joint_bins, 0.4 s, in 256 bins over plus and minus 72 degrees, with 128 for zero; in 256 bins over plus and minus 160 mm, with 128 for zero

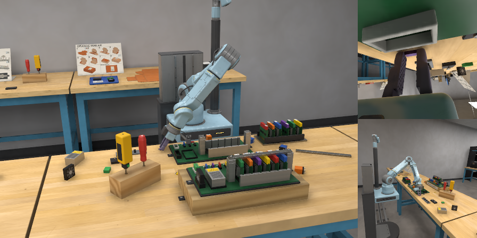R joints -21 51 -56 129 54 13 16, 418 -235 15, -3 -52 -86, 100 -5 0, 17. Torso joints 519. Base. Camera 1901 -507 686, -92 22 -33, 24 97 -2

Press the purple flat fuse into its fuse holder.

122 128 119 128 121 136 130 0 128 128 128 128
